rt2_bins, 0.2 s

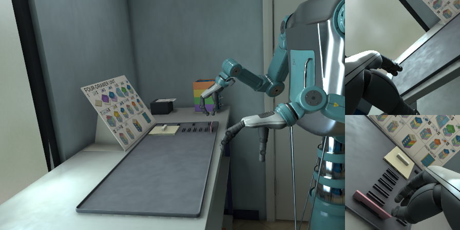R 432 -261 878, 0 -1 -100, 98 -20 1, 9, tips 15 35 125, 21 58 125, 4 59 125. L 388 243 883, 42 0 -91, -91 0 -42, 96, tips 15 12 123, 21 -106 124, 4 -106 125. Base. Camera 532 989 1184, 6 -97 -23, -99 -3 -9

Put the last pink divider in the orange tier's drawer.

0 130 146 119 129 128 131 232 128 128 128 128 128 128 128 128 128 128 128 128 128 128 128 0 128 128 128 128 128 128 128 128 128 128 128 128
